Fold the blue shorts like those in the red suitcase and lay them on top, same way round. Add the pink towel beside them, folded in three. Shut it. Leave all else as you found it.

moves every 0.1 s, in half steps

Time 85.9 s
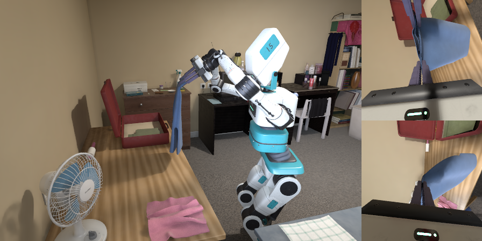C519 R498559601421555472557582501005e567582664 L498559568421556525558581500005e569549483

R500460500e500460500 L502460499e501462498
R500460500e500460500 L502460501e501462498
R500462500e500462500 L500462500e501462498
R502466501e500464500 L500466500e499464498
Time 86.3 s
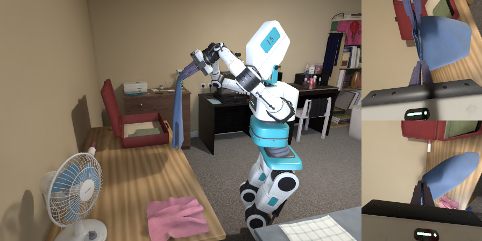C519 R498551601421555472557582501005e567573664 L498550568421556525558581500005e569540483

R502474501e499472504 L500476500e499466496
R500486500e499484502 L500486500e499480496
hold
hold
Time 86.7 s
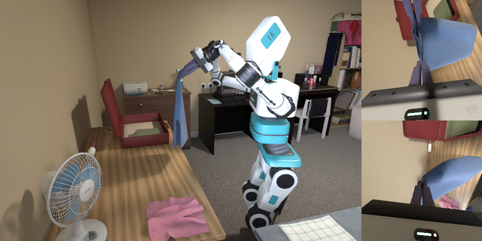C519 R498549601421555472557582501005e567569665 L498548568421556525558581500005e569536483

hold
hold
hold
hold
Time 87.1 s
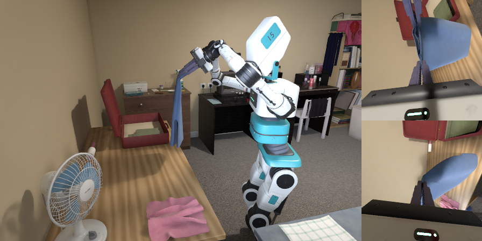C519 R498548601421555472557582500005e567569665 L498548568421556525558581500005e569536483

hold
hold
hold
hold
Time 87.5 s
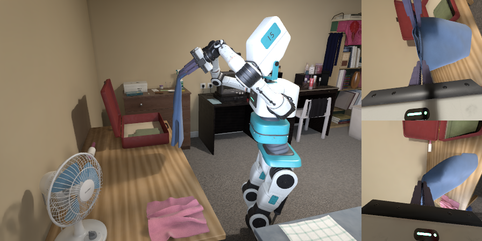C519 R498548601421555472557582501005e567569665 L498548568421556525558581500005e569536483

hold
hold
hold
hold
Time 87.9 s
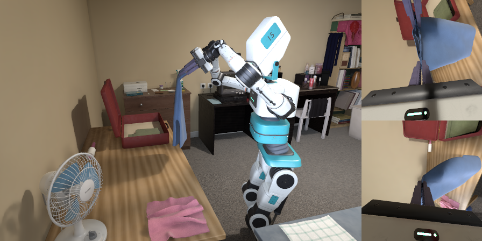C519 R498548601421555472557582501005e567569665 L498548568421556525558581500005e569536483

hold
hold
hold
hold
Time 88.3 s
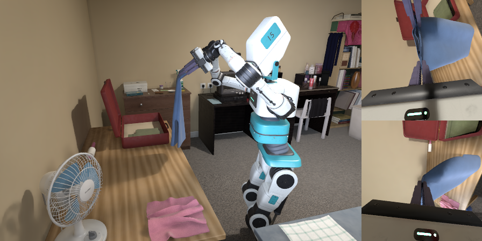C519 R498548601421555472557582501005e567569665 L498548568421556525558581500005e569536483

hold
hold
hold
hold
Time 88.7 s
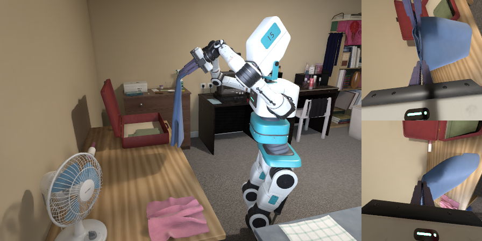C519 R498548601421555472557582501005e567569665 L498548568421556525558581500005e569536483

hold
hold
hold
hold
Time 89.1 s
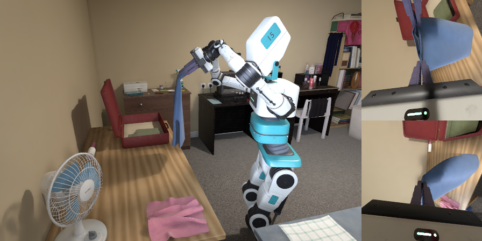C519 R498548601421555472557582501005e567569665 L498548568421556525558581500005e569536483

hold
hold
hold
hold
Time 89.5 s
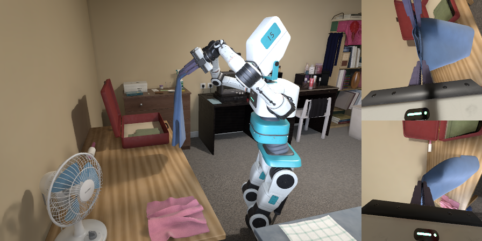C519 R498548601421555472557582501005e567569665 L498548568421556525558581500005e569536483

hold
hold
hold
hold
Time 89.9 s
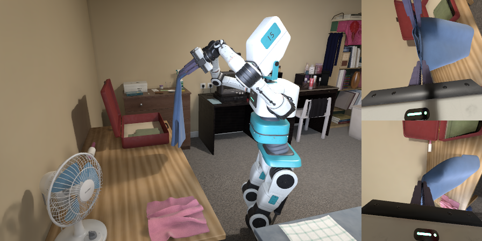C519 R498548601421555472557582501005e567569665 L498548568421556525558581500005e569536483

hold
hold
hold
hold
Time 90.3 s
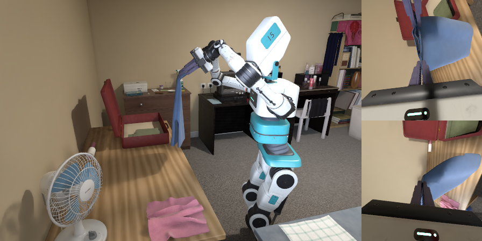C519 R498548601421555472557582501005e567569665 L498548568421556525558581500005e569536483

hold
hold
hold
hold
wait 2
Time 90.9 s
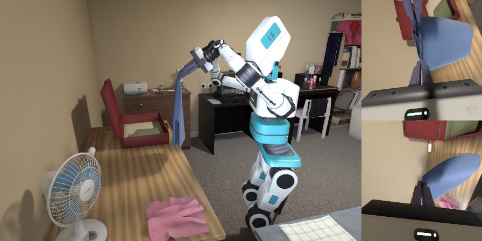C519 R498548601421555472557582501005e567569665 L498548568421556525558581500005e569536483

hold
hold
hold
hold
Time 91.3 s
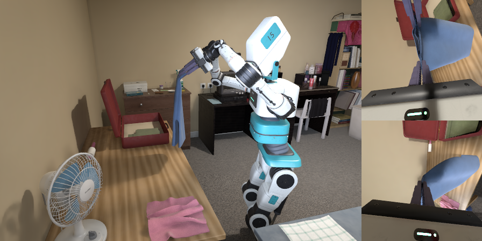C519 R498548601421555472557582501005e567569665 L498548568421556525558581500005e569536483

hold
hold
hold
hold
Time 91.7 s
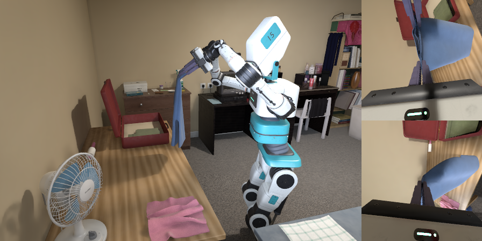C519 R498548601421555472557582500005e567569665 L498548568421556525558581500005e569536483

hold
hold
hold
hold
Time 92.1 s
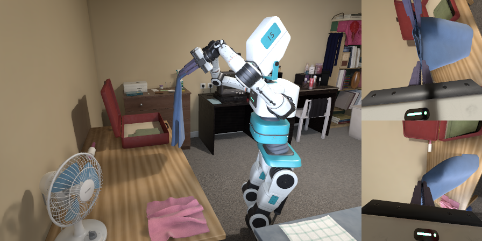C519 R498548601421555472557582501005e567569665 L498548568421556525558581500005e569536483

hold
hold
hold
hold
hold
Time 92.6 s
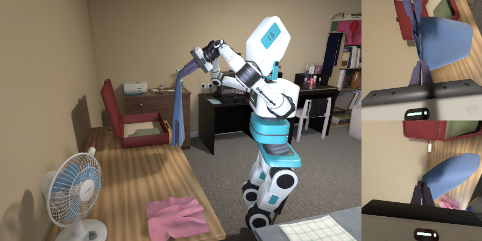C519 R498548601421555472557582501005e567569665 L498548568421556525558581500005e569536483

R500498500 L500500500
R500496500502500499500 L500500500502500501500
R502494501505500497500 L502502501504500499500
R502494501507500498500 L502502501507502498500
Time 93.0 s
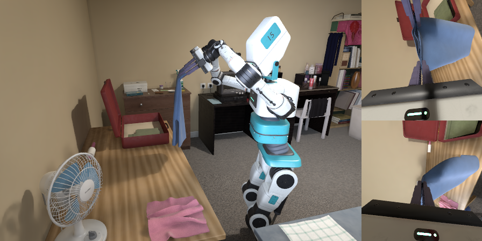C519 R498548601422557474558581503005e567568664 L498548568421556527558581502005e569536482

R500492500507500498500 L502500501507502498500
R501490498507500498500 L500500500509500498500
R502490501509502498500 L502502501509500498500
R502490501509502498500 L502502501509500498500
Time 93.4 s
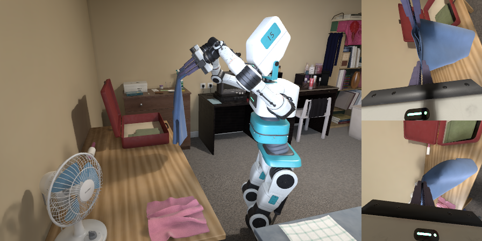C519 R498546601423560478560580507005e566564662 L498549568422555531559580507005e569538480

R500490500509500496500 L500502500509500496500
R501490498509500496500e506472493 L500502500509500496500
R500492500509500498500e508474500 L500502500509500498500
R502492501506500500500e508480502 L502500501506500500500
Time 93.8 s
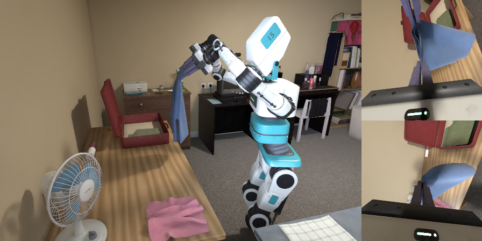C519 R498544601424563482561578512005e567558660 L498549568423554534561579512005e568540478

R502494501504500499500e504486499 L502500501504500499500
R500496500e503490497
R500498500 L500500500502500499500
hold
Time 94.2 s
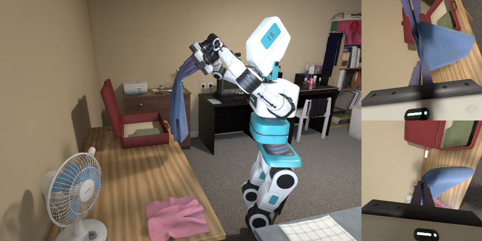C519 R498544601424563483562578513005e568556660 L498549568423554535561578514005e568541477

hold
hold
hold
hold
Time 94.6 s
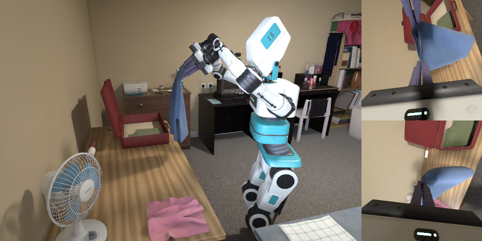C519 R498543601424563483562578513005e568556660 L498549568423554536561578514005e568541477

hold
hold
hold
hold
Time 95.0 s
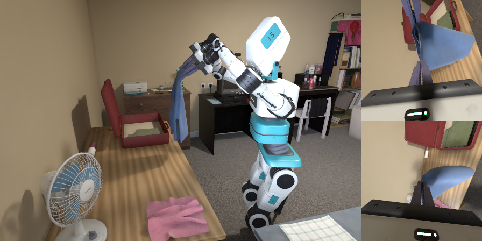C519 R498543601424563483562578513005e568556660 L498549568423554535561578514005e568541477

hold
hold
hold
hold
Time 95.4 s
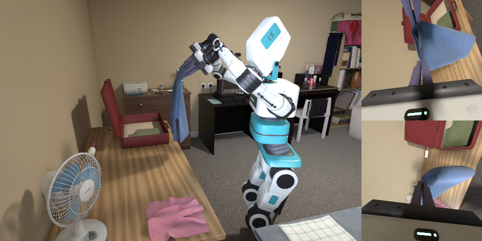C519 R498543601424563483562578513005e568556660 L498549568423554535561578514005e568541477

hold
hold
hold
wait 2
L501498498498500499500
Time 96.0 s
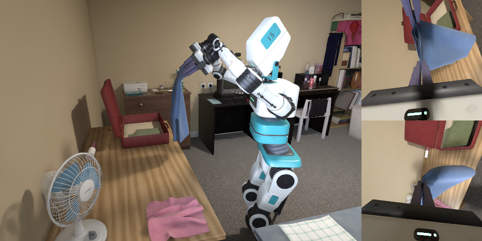C519 R498543601424563483562578513005e568556660 L498549568423554535561578514005e568541477

R500500500496500501500 L501496498496500501500
R500500500493500502500 L502492501493500502500
R500500500491500502500 L502490501489500501500
R502500501487500501500 L500486500487500501500
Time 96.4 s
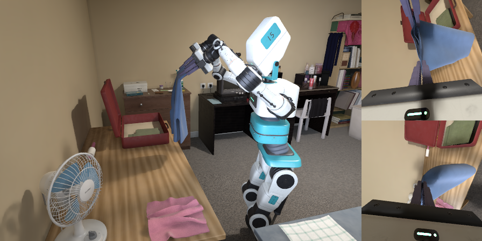C519 R498544601424561480561579509005e568558662 L499548568423555533561579509005e569539479

R502500501487500502500 L500484500487500502500
R500500500487500502500 L502484501485500502500
R500500500485500502500 L502484501485500502500
R500500500485500502500 L500484500485500502500
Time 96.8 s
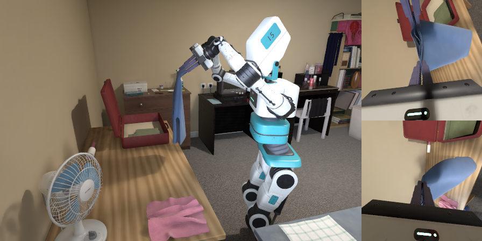C519 R498544601423558473560580501005e568562665 L499544568423557526560580501005e569535484

R500502500485500502500 L500484500484500504500
R500502500485500502500 L500484500484500504500
R500500500485500502500 L500484500485500502500e509478519
R500500500487500502500 L501486498487500502500
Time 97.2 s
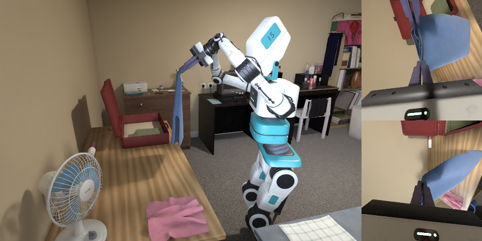C519 R498544601422553467559580492005e568566668 L498541568422559520558581491005e570531489

R502500501489500503500 L500488500491500504500
R500500500493500502500 L500492500493500502500
R500500500496500501500 L500494500494500500500
L501496498
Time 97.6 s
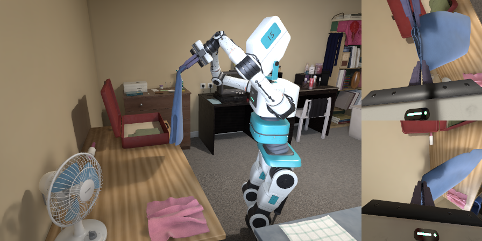C519 R498544601422550464558581487005e569569669 L498539568421559516558581486005e571529491

hold
hold
hold
hold
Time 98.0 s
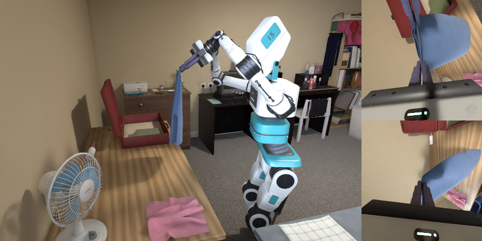C519 R498544601422550464558581487005e569569669 L498539568421559516558581486005e571529491

hold
hold
hold
hold
